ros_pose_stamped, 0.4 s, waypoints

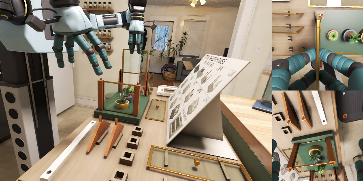R 371 -250 237, 7 30 -95, -97 24 0, 112, tips 19 -66 131, 19 66 131, -19 66 131, -19 -66 131. L 428 114 267, 0 2 -100, 0 -100 -2, 0, tips 19 7 130, 19 -6 131, -19 -6 131, -19 7 131. Base. Camera 591 -596 295, -19 93 -30, 97 22 7
right_pose: {position: {x: 0.3709, y: -0.2496, z: 0.2374}, orientation: {x: -0.610, y: 0.777, z: 0.097, w: 0.122}}
right_gripper: {position: 0.1117}
right_thumb: {thumb_x: 0.0187, thumb_y: -0.0659, thumb_z: 0.1310}
right_index: {index_x: 0.0186, index_y: 0.0659, index_z: 0.1309}
right_middle: {middle_x: -0.0186, middle_y: 0.0663, middle_z: 0.1312}
right_ring: {ring_x: -0.0186, ring_y: -0.0665, ring_z: 0.1312}
left_pose: {position: {x: 0.4276, y: 0.1144, z: 0.2669}, orientation: {x: -1.000, y: -0.001, z: -0.001, w: 0.011}}
left_gripper: {position: 0.0000}
left_thumb: {thumb_x: 0.0186, thumb_y: 0.0070, thumb_z: 0.1299}
left_index: {index_x: 0.0186, index_y: -0.0063, index_z: 0.1311}
left_middle: {middle_x: -0.0186, middle_y: -0.0064, middle_z: 0.1310}
left_ring: {ring_x: -0.0186, ring_y: 0.0069, ring_z: 0.1307}
base: {forward: 0.0000, left: 0.0000, turn_left: 0.000}

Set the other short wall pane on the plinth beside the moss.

right_pose: {position: {x: 0.3708, y: -0.2498, z: 0.2375}, orientation: {x: -0.610, y: 0.777, z: 0.097, w: 0.122}}
right_thumb: {thumb_x: 0.0187, thumb_y: -0.0666, thumb_z: 0.1314}
right_index: {index_x: 0.0186, index_y: 0.0662, index_z: 0.1315}
right_middle: {middle_x: -0.0186, middle_y: 0.0662, middle_z: 0.1313}
right_ring: {ring_x: -0.0186, ring_y: -0.0664, ring_z: 0.1313}
left_pose: {position: {x: 0.4279, y: 0.1123, z: 0.2157}, orientation: {x: -1.000, y: -0.003, z: 0.001, w: 0.018}}
left_thumb: {thumb_x: 0.0186, thumb_y: -0.0141, thumb_z: 0.1179}
left_index: {index_x: 0.0186, index_y: 0.0288, index_z: 0.1039}
left_middle: {middle_x: -0.0186, middle_y: 0.0286, middle_z: 0.1038}
left_ring: {ring_x: -0.0186, ring_y: -0.0273, ring_z: 0.1044}
base: {forward: 0.0001, left: 0.0001, turn_left: 0.000}
